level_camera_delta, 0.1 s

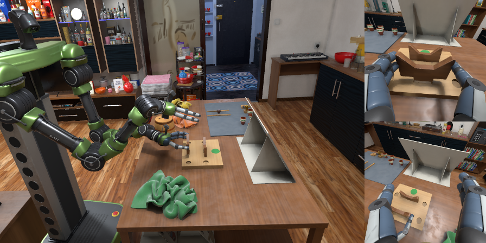R 13 454 991, 89 39 22, 31 -17 -94, 126, tips 0 -75 146, 12 74 147, -12 74 147. L -20 661 1087, 98 20 0, -1 1 -100, 105, tips 0 61 146, 12 -62 147, -12 -61 148. Base. Camera 1552, -3 44 90, 100 6 0

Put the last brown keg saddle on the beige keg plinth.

R500500500t500500500i500500500m500500500 L500501500500500500485t500464499i500529501m500537501 B500500500
